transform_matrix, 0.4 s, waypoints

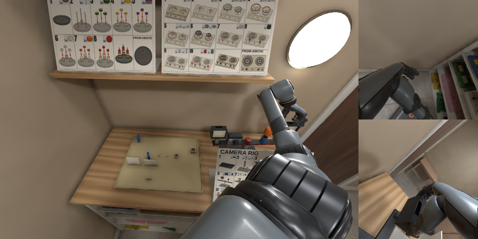R 138 -819 1161, -22 16 -96, -65 -76 2, 74, tips 17 2 124, 28 93 125, 6 93 125, -14 42 56. L 245 303 725, 26 -76 -60, -49 -64 59, 96, tips 17 13 122, 29 -106 123, 6 -107 125, -18 -107 121. Base. Head -40 42. Camera 114 -54 1655, 57 -48 -67, -64 -77 0
right matrix: 0.726 -0.652 -0.218 0.138 -0.632 -0.758 0.161 -0.819 -0.271 0.021 -0.962 1.161; gripper: 0.074; thumb: 0.017 0.002 0.124; index: 0.028 0.093 0.125; middle: 0.006 0.093 0.125; ring: -0.014 0.042 0.056
left matrix: 0.829 -0.494 0.260 0.245 -0.142 -0.637 -0.758 0.303 0.540 0.592 -0.598 0.725; gripper: 0.096; thumb: 0.017 0.013 0.122; index: 0.029 -0.106 0.123; middle: 0.006 -0.107 0.125; ring: -0.018 -0.107 0.121
base: 0.000 0.000 0.000
head: -0.697 0.732

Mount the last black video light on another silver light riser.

right matrix: 0.726 -0.652 -0.218 0.138 -0.633 -0.758 0.160 -0.818 -0.270 0.022 -0.963 1.154; gripper: 0.060; thumb: 0.019 0.026 0.123; index: 0.027 0.080 0.125; middle: 0.006 0.083 0.124; ring: -0.013 0.042 0.057
left matrix: 0.830 -0.496 0.257 0.246 -0.145 -0.635 -0.758 0.304 0.539 0.592 -0.599 0.725
